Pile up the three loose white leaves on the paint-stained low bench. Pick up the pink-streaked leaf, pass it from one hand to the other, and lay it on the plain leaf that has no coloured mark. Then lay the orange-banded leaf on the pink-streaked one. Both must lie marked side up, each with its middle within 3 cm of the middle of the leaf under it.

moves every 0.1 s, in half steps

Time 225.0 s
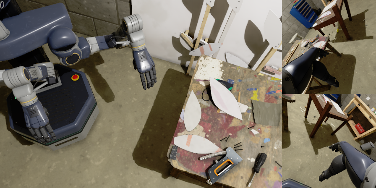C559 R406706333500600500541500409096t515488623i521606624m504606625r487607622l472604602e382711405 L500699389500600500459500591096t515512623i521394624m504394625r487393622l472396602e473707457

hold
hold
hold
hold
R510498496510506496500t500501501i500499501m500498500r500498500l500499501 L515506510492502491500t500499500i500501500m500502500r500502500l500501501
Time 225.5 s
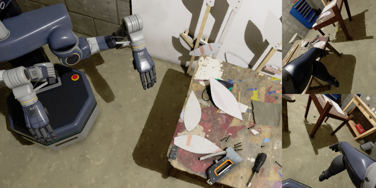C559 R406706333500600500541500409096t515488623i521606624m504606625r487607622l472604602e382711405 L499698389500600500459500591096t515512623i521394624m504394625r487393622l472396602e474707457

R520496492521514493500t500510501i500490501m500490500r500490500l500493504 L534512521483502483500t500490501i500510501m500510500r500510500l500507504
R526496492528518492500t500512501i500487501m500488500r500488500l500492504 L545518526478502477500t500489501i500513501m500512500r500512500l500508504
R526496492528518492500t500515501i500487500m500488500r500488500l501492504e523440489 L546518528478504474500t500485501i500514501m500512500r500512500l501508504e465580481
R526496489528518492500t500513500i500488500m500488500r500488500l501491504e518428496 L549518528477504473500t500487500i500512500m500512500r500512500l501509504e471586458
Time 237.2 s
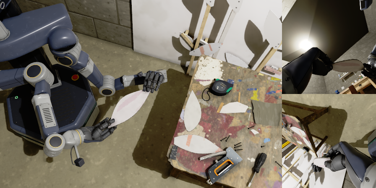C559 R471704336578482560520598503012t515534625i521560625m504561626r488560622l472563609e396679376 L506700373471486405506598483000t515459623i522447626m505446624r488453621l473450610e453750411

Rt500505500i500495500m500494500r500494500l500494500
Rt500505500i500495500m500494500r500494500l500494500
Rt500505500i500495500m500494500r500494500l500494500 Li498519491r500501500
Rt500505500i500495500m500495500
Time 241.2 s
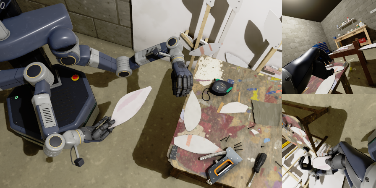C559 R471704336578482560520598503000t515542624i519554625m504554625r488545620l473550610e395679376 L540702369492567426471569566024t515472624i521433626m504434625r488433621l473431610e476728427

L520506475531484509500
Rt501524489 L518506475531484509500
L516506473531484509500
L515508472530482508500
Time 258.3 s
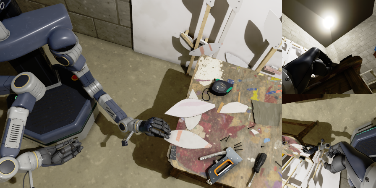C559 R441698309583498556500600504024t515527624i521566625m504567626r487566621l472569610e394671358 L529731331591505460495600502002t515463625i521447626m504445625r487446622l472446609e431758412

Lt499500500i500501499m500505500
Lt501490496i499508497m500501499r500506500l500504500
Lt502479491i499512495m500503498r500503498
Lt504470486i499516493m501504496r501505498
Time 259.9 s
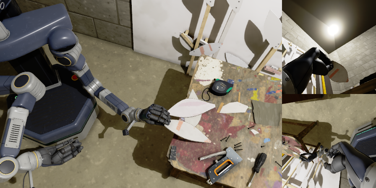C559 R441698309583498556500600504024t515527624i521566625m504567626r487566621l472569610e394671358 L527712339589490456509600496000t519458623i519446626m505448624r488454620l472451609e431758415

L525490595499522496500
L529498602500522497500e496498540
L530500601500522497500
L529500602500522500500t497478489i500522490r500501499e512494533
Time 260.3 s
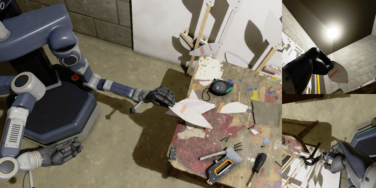C559 R441698309583498556500600504024t515527624i521566625m504567626r487566621l472569610e394671358 L533711360581488442511599495000t519458624i519446626m505448625r489454621l472451609e429758423

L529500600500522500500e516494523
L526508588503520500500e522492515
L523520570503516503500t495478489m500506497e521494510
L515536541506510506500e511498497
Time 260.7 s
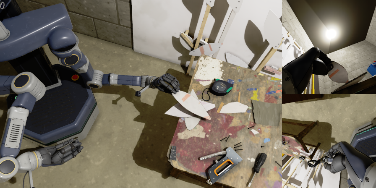C559 R441698309583498556500600504024t515527624i521566625m504567626r487566621l472569610e394671358 L539715380571491430509600495000t518458623i520446626m504447625r488454620l472451609e433756427

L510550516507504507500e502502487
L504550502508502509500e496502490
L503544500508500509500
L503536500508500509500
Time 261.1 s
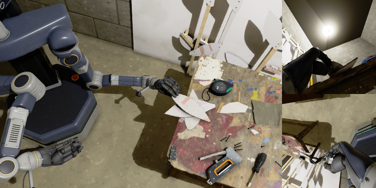C559 R441698309583498556500600504024t515527624i521566625m504567626r487566621l472569610e394671358 L541727381570500429502600502000t518458623i520446626m504447625r488453621l472451609e433757425

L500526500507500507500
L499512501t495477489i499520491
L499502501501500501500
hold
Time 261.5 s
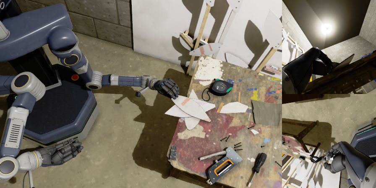C559 R441698309583498556500600504024t515527624i521566625m504567626r487566621l472569610e394671358 L541729381570503429500600504000t517459624i520447626m504447625r488452621l472451609e432757425

hold
Lt495482492i499515494m500504498
Lt498494498i500505498m500501499r500501500
Lt500501500i501499500m500499500r500499500l500499500
Lt501502500i501498500m500498500r500497500l500497500
Lt500503500i500497500m500497500r500496500l500496500
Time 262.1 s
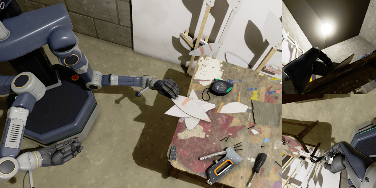C559 R441698309583498556500600504024t515527624i521566625m504567626r487566621l472569610e394671358 L541730381570503429500600504001t517462624i520445626m504446625r488451621l472450609e432757425

Lt500503500i500496500m500496500r500495500l499495500
Lt499509500i500490499m500491500r500486500l499486500
Lt499508500i501492499l500489500
Lt499505500l500491500
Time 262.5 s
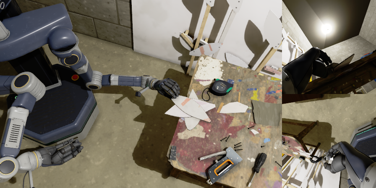C559 R441698309583498556500600504024t515527624i521566625m504567626r487566621l472569610e394671358 L541729381570503429500600504014t517467624i520439626m504439625r488441621l471440609e432757425

Lt499502500l501495500
L496498501
L481498515e483506485
L465496533t500504500i500496500m500495500r500495501l500495500e467510477
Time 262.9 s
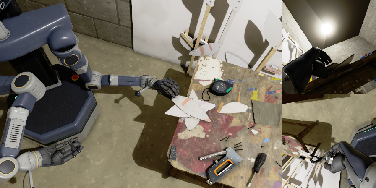C559 R441698309583498556500600504024t515527624i521566625m504567626r487566621l472569610e394671358 L539729382570503429500600504020t515471624i521436625m504436625r488436621l472433609e430758424

L448496547500498500500t500510500i500490500m500490500r500490501l500490500e451510469
L435494554500494500500e440508461
L422490552500490500500e429506455
L417488546500488500500
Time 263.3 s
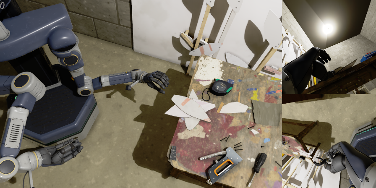C559 R441698309583498556500600504024t515527624i521566625m504567626r487566621l472569610e394671358 L525728394573504432499600505039t515480624i521426625m504426625r488426622l472424609e417759415

L434490535500490500500
L456492523499494499500
L476496512
hold
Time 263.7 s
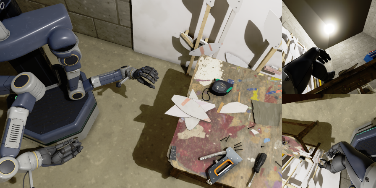C559 R441698309583498556500600504024t515527624i521566625m504567626r487566621l472569610e394671358 L515727399577504436499600504040t515481624i521426625m504426625r488426622l472423609e407759410

L499496501500500500500
L500496500
L500498500
hold
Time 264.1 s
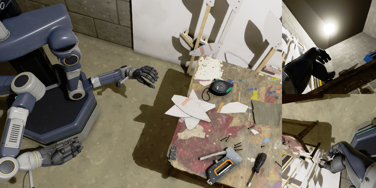C559 R441698309583498556500600504024t515527624i521566625m504567626r487566621l472569610e394671358 L515727399577504437499600504040t515481624i521426625m504426625r488426622l472423609e407759410

hold
hold
hold
hold
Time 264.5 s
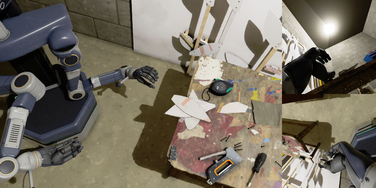C559 R441698309583498556500600504024t515527624i521566625m504567626r487566621l472569610e394671358 L515727399577504436499600504040t515481624i521426625m504426625r488426622l472423609e407759410

hold
hold
hold
hold
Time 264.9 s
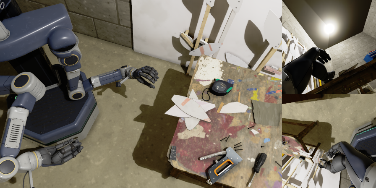C559 R441698309583498556500600504024t515527624i521566625m504567626r487566621l472569610e394671358 L515727399577504436499600504040t515481624i521426625m504426625r488426622l472423609e407759410

done
